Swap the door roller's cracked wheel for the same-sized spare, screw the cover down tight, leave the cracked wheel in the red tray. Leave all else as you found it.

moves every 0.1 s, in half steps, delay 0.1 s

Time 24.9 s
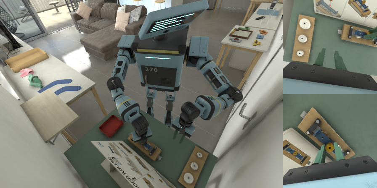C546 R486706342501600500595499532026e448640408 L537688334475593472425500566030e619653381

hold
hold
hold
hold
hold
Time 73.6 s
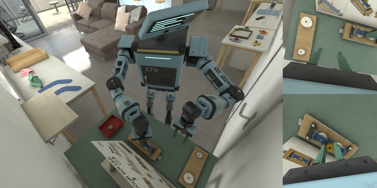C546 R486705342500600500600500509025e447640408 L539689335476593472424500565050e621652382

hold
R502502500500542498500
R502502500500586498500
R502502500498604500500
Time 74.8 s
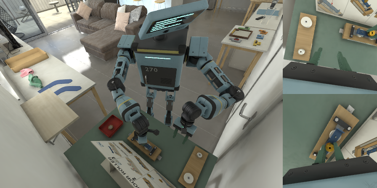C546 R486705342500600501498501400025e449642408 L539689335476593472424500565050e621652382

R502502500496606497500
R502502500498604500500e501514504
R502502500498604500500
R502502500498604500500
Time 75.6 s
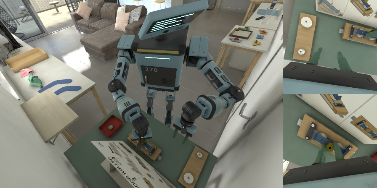C546 R485706342500600500400500501025e449646409 L539689335476593472424500565050e621652382

R502500500498604500500
R504500501498604500500
R504500501498604500500
R504500501498604498500e509516506
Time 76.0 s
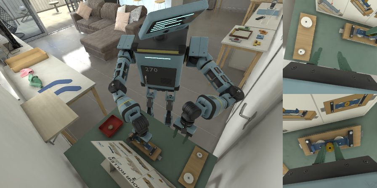C546 R485706342500600500429500571025e450647409 L539688335476593472424500565050e621652382

R504500501498606498500
R504500501498606498500
R504500501496604499500
R504500501496602499500
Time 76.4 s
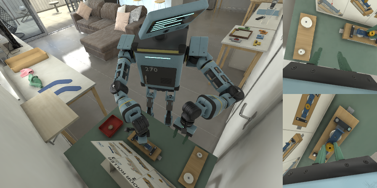C546 R485706342500600501501499600025e452650410 L539689335476593472424500565050e621652382

R504500499498598498500
R504500499498562498500
R504500499498522500500
hold
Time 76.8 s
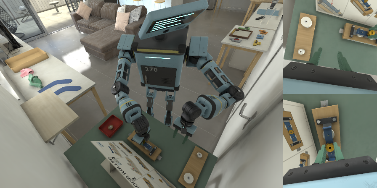C546 R485706342500600501560500580025e453651410 L539689335476593472424500565050e621652382

hold
R504500499498500500511
hold
hold
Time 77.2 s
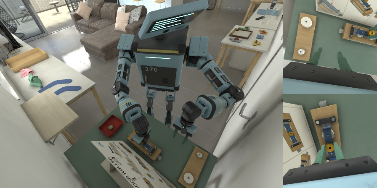C546 R486706342500600501562500579033e453652410 L539689335476593472424500565050e621652382

R500500500
R498500502500492500500
R498500500500454500500
R500500500500414500500
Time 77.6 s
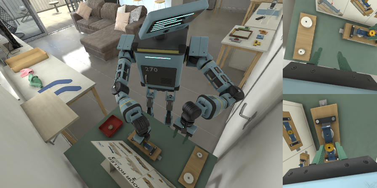C546 R486706342500600500556500583036e452652410 L539689335476593472424500565050e621652382

R500500500502396500500
R498500500502392500500
R498500500502392500500
R498500500502392500500
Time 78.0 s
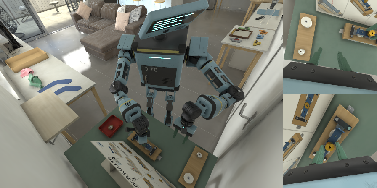C546 R486706342500600500481500598036e451649410 L539689335476593472424500565050e621652382

R500498500500392500500
R500500500500392500500
R500500500502392502500
R500500500502392502500
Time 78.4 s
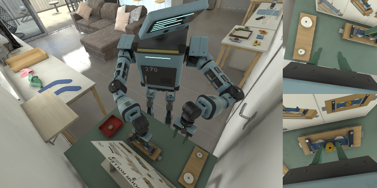C546 R486706342500600500415500553036e450647409 L539689335476593472424500565050e621652382

R502500500502392500500
R500500500502392500500
R498500500502392500500
R498500500500392500500
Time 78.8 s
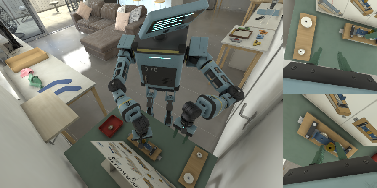C546 R486706342500600500403500475036e449645409 L539689335476593472424500565050e621652382

R500500500502390500500e496500499
R500500500502392500500
R500500500502392500500
R498498500502392500500
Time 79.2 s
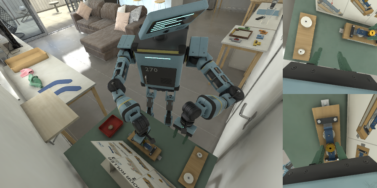C546 R486706342500600500452500412036e449644408 L539689335476593472424500565050e621653382

R500500500502392500500
R500500500502392500500
R500500500502392500500
R500500500502390500500
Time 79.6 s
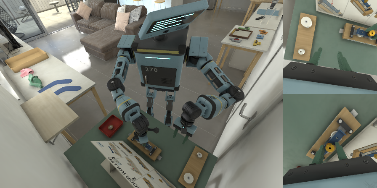C546 R486706342500600500532500405036e448642408 L539689335476593472424500565050e621652382

R500500500502392500500
R498500500500392500500
R498500500502392500500
R500500500502398500500
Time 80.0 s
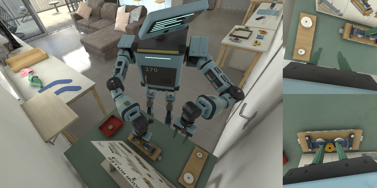C546 R485706342500600500591500459036e447640408 L539689335476593472424500565050e621652382

R502500500500438500500
R500500500500478500500
R500500500
R500500500500500500464
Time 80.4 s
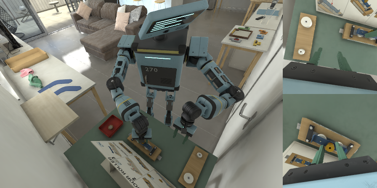C546 R486706342500600500600500496036e447640408 L539689335476593472424500565050e621652382

hold
hold
hold
R500500500500508500500
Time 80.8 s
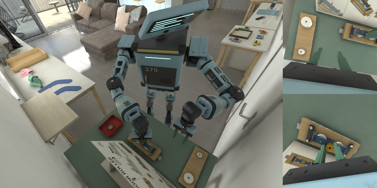C546 R486706342500600500600500496026e447640408 L539689335476593472424500565050e621652382

R500500500500548500500
R500500500500588500500
R500500500498606500500
R500500500498610500500
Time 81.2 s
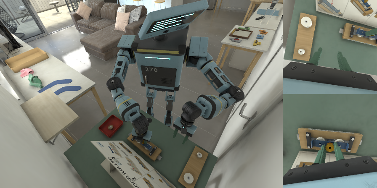C546 R486706342500600500588500453026e448640408 L539689335476593472424500565050e621652382

R500500500498610500500
R500500500498610500500e501514504
R500500500498612498500
R500500500498610498500
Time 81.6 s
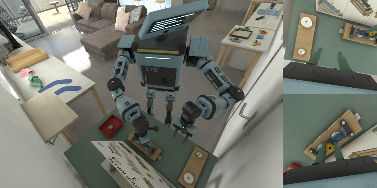C546 R486706342500600500525500403025e448642408 L539689335476593472424500565050e621652382

R500500500496610499500
R500500500496610499500
R500500500496610499500
R500500500498612500500
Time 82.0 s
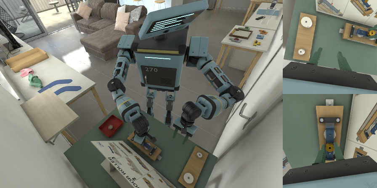C546 R485706342500600501445501417025e448643408 L539689334476593472424500565050e621652382

R500500500498610500500
R500500500498610500500
R500500500498610500500
R500500500498610500500
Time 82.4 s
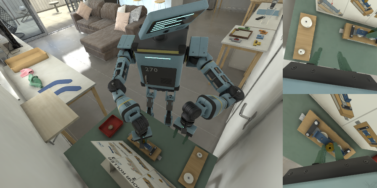C546 R485706342500600501401501485025e449645409 L539689335476593472424500565050e621652382

R500500500498612502500
R500500500498612502500
R500500500498610500500e503516505
R500498500498610500500
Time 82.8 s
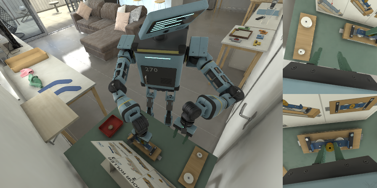C546 R485706342500600501423500564025e449647409 L539689335476593472424500565050e621652382

R500498500498610500500
R500498500498610500500
R500498500498610500500
R500498500496610501500
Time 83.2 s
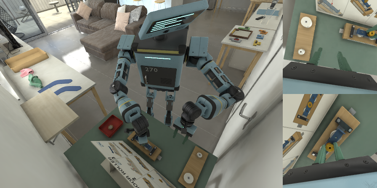C546 R485706342500600501495499600025e451649410 L539689335476593472424500565050e621652382

R500498500496612501500
R500498500498604500500
R500498500498564500500
R500498500498522500500
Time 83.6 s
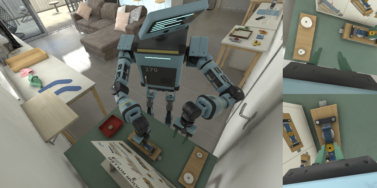C546 R485706342500600501566499575025e452652410 L539688335476593472424500565050e621652382

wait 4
R500496500
hold
hold
R500496500498500500511
hold
hold
hold
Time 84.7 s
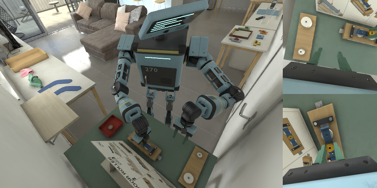C546 R485706342500600500569500573025e452652410 L539689334476593472424500565050e621652382

hold
hold
R500504500500478500500
R500502500502436500500
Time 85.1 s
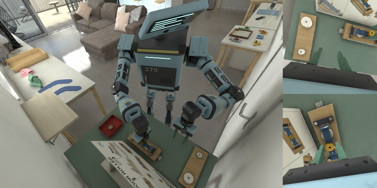C546 R485705342500600500569500573036e451652410 L539689335476593472424500565050e621652382

R500500500502408502500
R500498500500398500500
R500500500502396500500
R498500500502398502500
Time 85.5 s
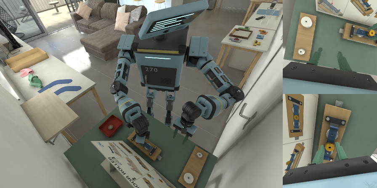C546 R485705342500600500515500599036e450650410 L539689335476593472424500565050e621652382

R500500500500398500500
R500500500500398500500
R500500500502398500500
R500498500502398500500
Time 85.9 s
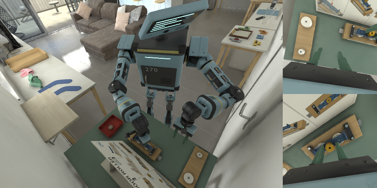C546 R485706342500600500442500581036e449648409 L539689335476593472424500565050e621652382

R500500500502396500500e500496500
R500500500500396500500
R500500500500398500500
R500500500502398502500
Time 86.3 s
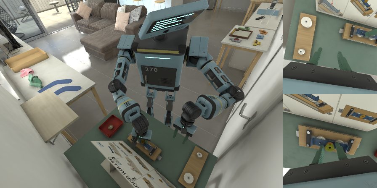C546 R485705342500600500401500517036e449646409 L539689335476593472424500565050e621652382

R500500500502398502500
R500500498502398500500
R500500500502396500500
R500500500500396500500
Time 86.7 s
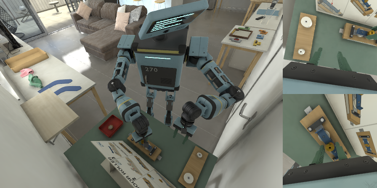C546 R485706342500600500418500443036e449644408 L539689335476593472424500565050e621652382

R500498500500398500500
R500498500502398500500
R500500500502396500500
R500500500502398500500
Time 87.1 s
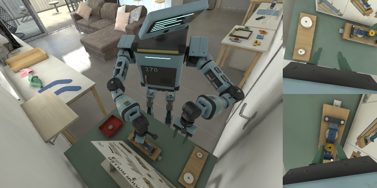C546 R485705342500600500481500402036e448642408 L539689335476593472424500565050e621652382

R500500500502398500500
R500500500502398500500
R500500500502396500500
R500498500502398500500
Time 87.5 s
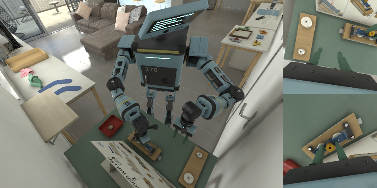C546 R486706342500600500556500417036e448641408 L539689335476593472424500565050e621652382

R500500500500398500500
R500500500500398500500
R500500500502420502500
R502500500502462502500
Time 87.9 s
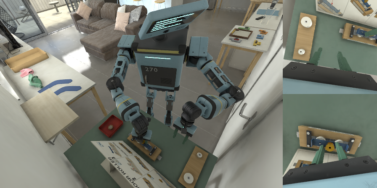C546 R485705342501600500598499479036e447639408 L539689335476593472424500565050e621652382

R500500500500490500500
hold
R500500500500500500464
hold
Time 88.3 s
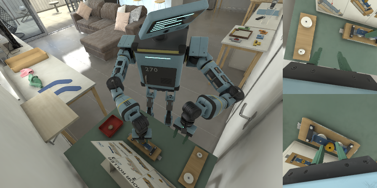C546 R486705342500600500600500497036e448639408 L539689335476593472424500565050e621652382

R500500500
hold
R500500500500526500500
R500500500498570500500
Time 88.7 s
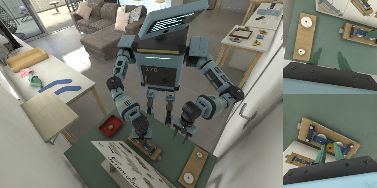C546 R486705342500600500600500497025e448639408 L539689335476593472424500565050e621652382

R500500500498600500500e502512502
R500500500498610500500
R500500500498610500500
R500500500498610500500
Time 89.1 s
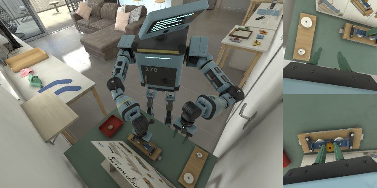C546 R486705342500600500577501436025e448641408 L539688334476593472424500565050e621652382

R500500500496610499500
R500500500496612499500
R500500500496610497500
R500500500496610499500
